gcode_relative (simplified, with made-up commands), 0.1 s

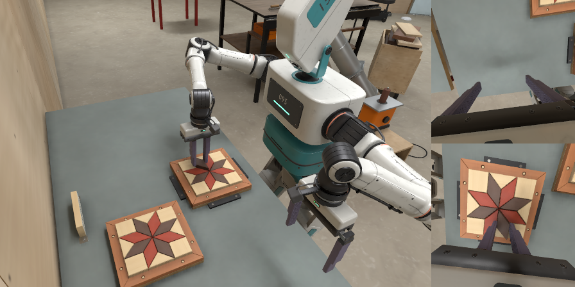R 431 -45 917, 0 0 -100, 100 6 0, 35. L 329 440 1027, 0 0 -100, 7 -100 0, 128. Base. Camera 726 740 1657, -32 -72 -62, -92 38 4

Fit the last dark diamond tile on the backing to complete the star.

T1 G91 G1 X0.0 Y-0.1 Z-2.3 A0.0 B0.0 C0.0 S25.0
